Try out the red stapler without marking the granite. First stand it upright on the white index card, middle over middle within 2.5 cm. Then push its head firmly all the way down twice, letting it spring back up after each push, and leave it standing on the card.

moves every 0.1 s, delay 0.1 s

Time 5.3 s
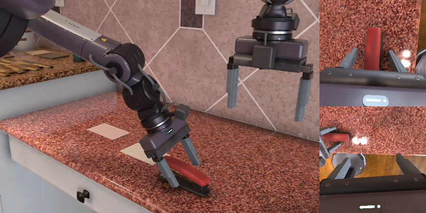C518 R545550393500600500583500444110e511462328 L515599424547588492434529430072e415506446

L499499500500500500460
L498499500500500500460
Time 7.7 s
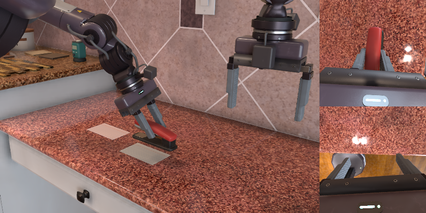C518 R545550393500600500583500444110e511462328 L496585456547588492434529430033e394494465

L487516519
L494515508
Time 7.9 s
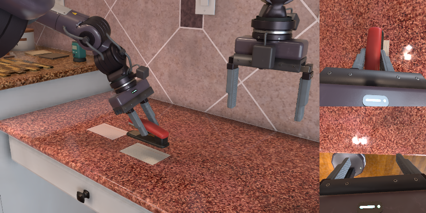C518 R545550393500600500583500444110e511462328 L492588463547588492434529430033e390495468

L497509501
L499502499
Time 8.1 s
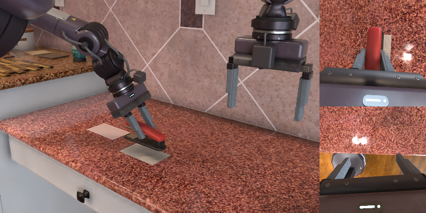C518 R545550393500600500583500444110e511462328 L491592466547588492434529430033e389497468

hold
hold
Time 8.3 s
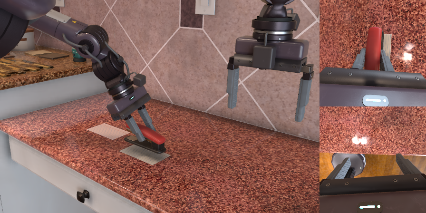C518 R545550393500600500583500444110e511462328 L491593466547588492434529431033e390498468

L498502500
L498507500
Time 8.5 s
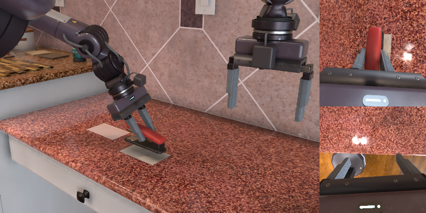C518 R545550393500600500583500444110e510462328 L491593466547588492434529431033e390498468

L499509500
L499509500
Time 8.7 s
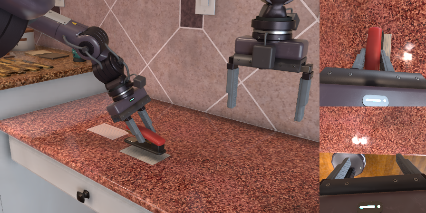C518 R545550393500600500583500444110e511462328 L491595466547588492434529431033e390499468

L499508499
L498508499500500500522
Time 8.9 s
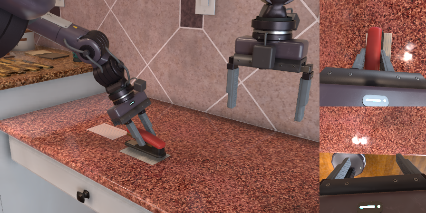C518 R545550393500600500583500444110e511462328 L491597466547588492434529430033e390500468

hold
L498501500
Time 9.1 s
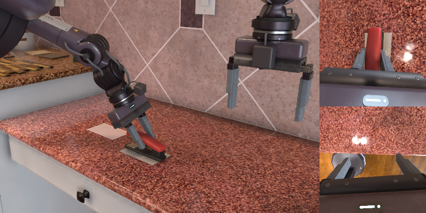C518 R545550393500600500583500444110e511462328 L491599466547588492434529430033e391502468

L498501500500500500500
hold
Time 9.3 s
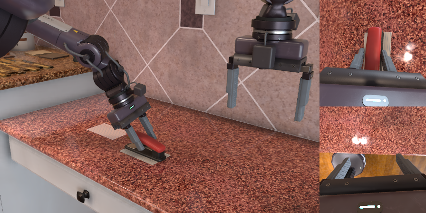C518 R545550393500600500583500444110e511462328 L491599466547588492434529430047e391502468

hold
hold
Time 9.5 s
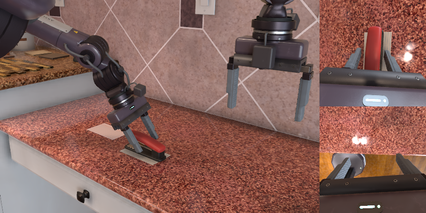C518 R545550393500600500583500444110e511462328 L491600466547588492434529430055e391502468

hold
L498491498
L496483497500500500460e498489501
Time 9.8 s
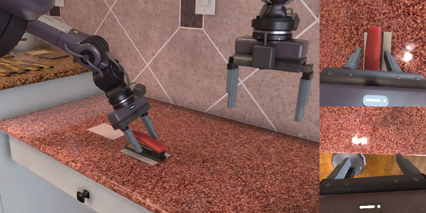C518 R545550393500600500583500444110e511462328 L491599466547588492434529430055e391502468

L491476499501500502460e497481501
L486474502501500505460
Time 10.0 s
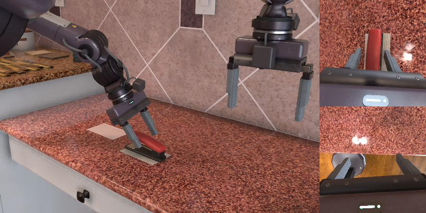C518 R545550393500600499583500444110e511462328 L490595465547588492434529431055e390500468

L481482512502500510500
L478494521502500515500
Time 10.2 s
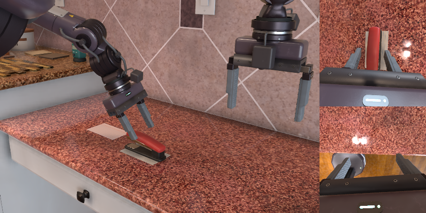C518 R545550393500600500583500444110e511462328 L487589466543590493433527431048e388495469

L480499521502500514460
L485499516502500510500
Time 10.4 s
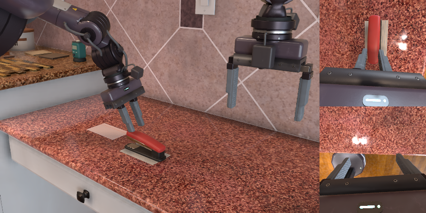C518 R545550393500600500583500444110e511462328 L482589471532595495430520431019e390492467

L491499509501500506500
L496499503501500502500
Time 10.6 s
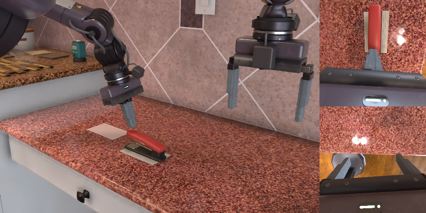C518 R545550393500600499583500444110e511462328 L480589474526597496429516431000e392490466

hold
hold
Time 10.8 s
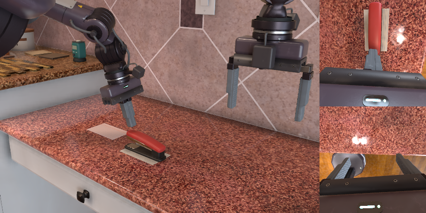C518 R545550393500600500583500444110e511462328 L479589475525597497429516431000e393490465

hold
hold
L498507499
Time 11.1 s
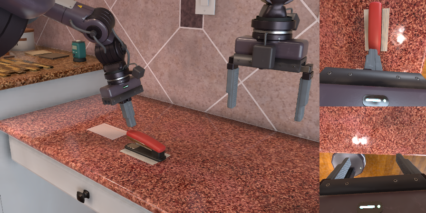C518 R545550393500600500583500444110e511462328 L479589475525597497429516431000e393490465

L498515498
L497519499
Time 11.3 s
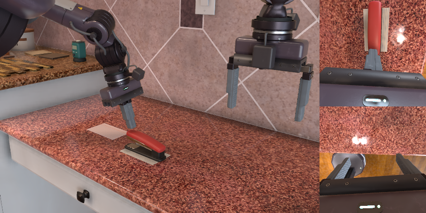C518 R545550393500600500583500444110e511462328 L479591475525597497429516431000e393491465

L496519500
L495522500
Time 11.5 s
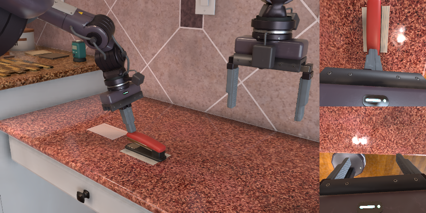C518 R545550393500600500583500444110e511462328 L479594475525597497429516431000e394493465

L495524499e507512496
L495523498e506511497
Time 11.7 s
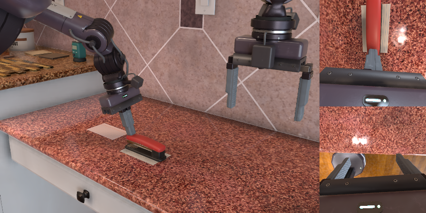C518 R545549392500600500583500444110e511462328 L479596475526597497429517431000e394495465

L495521498
L495521498
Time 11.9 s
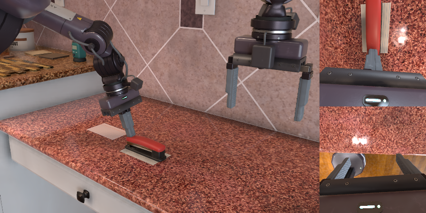C518 R545549392500600500583500444110e511462329 L479597475527596497430518431000e394495465

L495522498
hold
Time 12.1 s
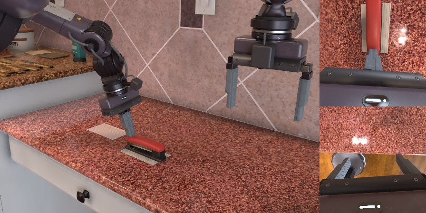C518 R545550392500600500583500444110e511462329 L479597475527596497430518431000e394495465

hold
L496512498
L498502498
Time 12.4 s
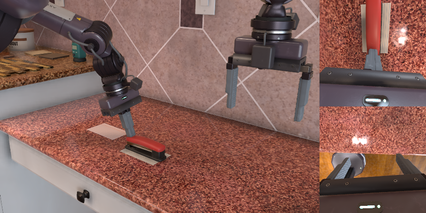C518 R545550392500600500583500444110e511462329 L479597475527596497429518431000e394495465

L499491497
L500485498
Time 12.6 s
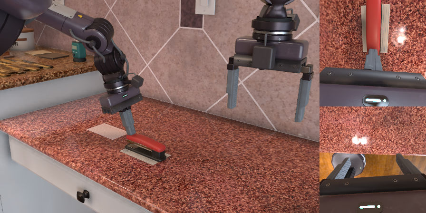C518 R545550393500600499583500444110e511462329 L479594475525597497429516432000e394494465

L499486499
L500487499
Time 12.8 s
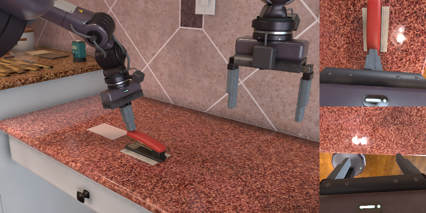C518 R545550393500600499583500444110e511462329 L479591475524597497429516432000e394492465

L498492499
L498501499
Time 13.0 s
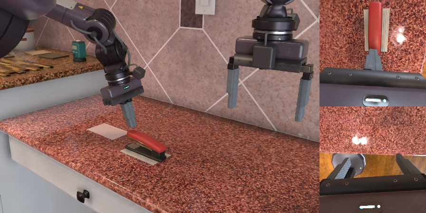C518 R545550393500600499583500444110e511462328 L480589475525597497429516431000e394490465

L498511499
L497518500
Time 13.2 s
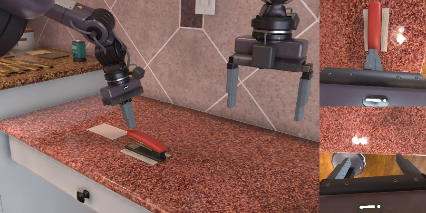C518 R545550393500600500583500444110e511462328 L480590474525597497429516431000e393490465

L496519500
L495520500
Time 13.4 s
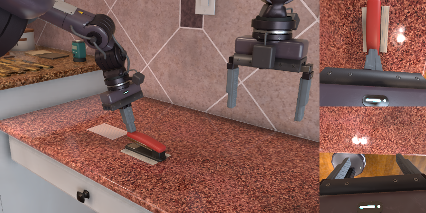C518 R545550393500600500583500444110e511462328 L479593475525597497429516431000e394493465

L495523500
L495523499e506512497
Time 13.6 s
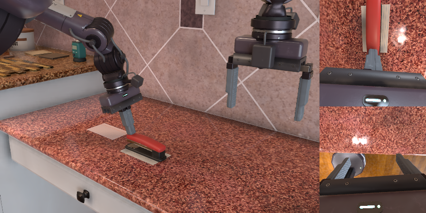C518 R545549392500600500583500444110e511462328 L479595475526597497429517431000e394494465

L495521498
L495521498
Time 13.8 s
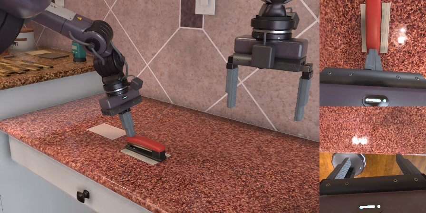C518 R545549392500600500583500444110e511462329 L479597475526596497430517431000e394495465

L495521498
hold
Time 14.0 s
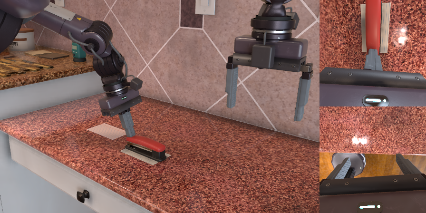C518 R544549392500600500583500444110e511462329 L479597475527596497430518431000e394495465

L495522498
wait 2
L496514498
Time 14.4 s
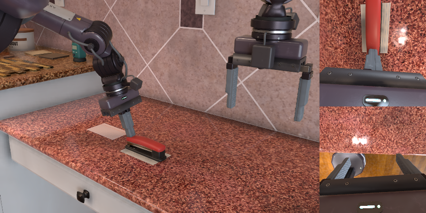C518 R545550392500600500583500444110e511462329 L479597475527596497430518431000e394495465

L497505498
L499491498
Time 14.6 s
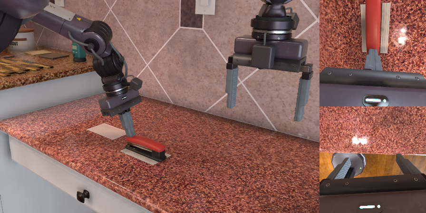C518 R545550392500600500583500444110e511462329 L479597475526596497429517431000e394495465

L500479498500500501540
L495468498500499501540
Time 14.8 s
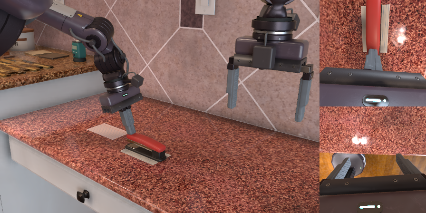C518 R545550393500600499583500444110e511462329 L479593475525597496429516432000e394493465

L490457496500499500540e487472502
L483454494500500499540e482469503
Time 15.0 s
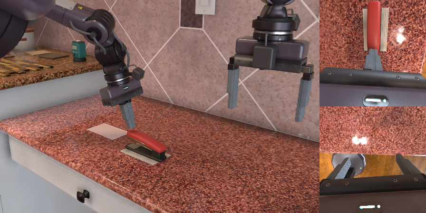C518 R545550393499600499583500444110e511462328 L479588475524597497429515431000e392489466

L478460493500500500540
L481470495500500500540
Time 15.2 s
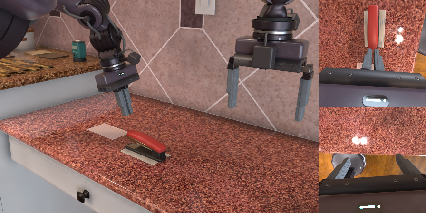C518 R545550393500600499583500444110e511462328 L476577473525597497429516431012e387482466

L487482497500500500540
L494491499500500500540
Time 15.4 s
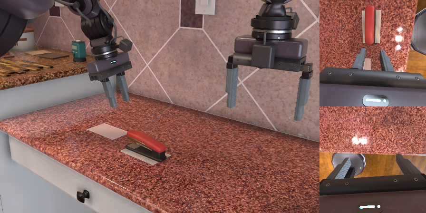C518 R545549393500600500583500444110e510462328 L471570472525597497429516431041e382477467

L498497500500500500535
hold
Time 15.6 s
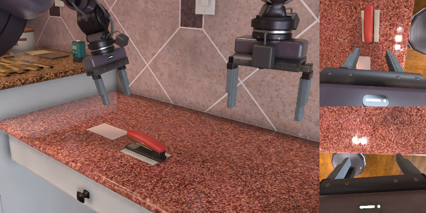C518 R545550393500600499583500444110e511462328 L470568472525597497429516431069e381476468

hold
L498500499
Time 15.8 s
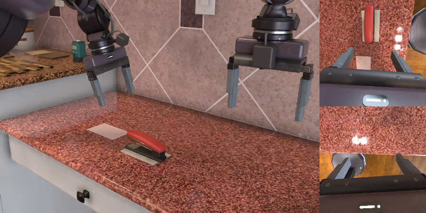C518 R545550393500600499583500444110e511462328 L470568472525597497429516431090e381476468

hold
hold
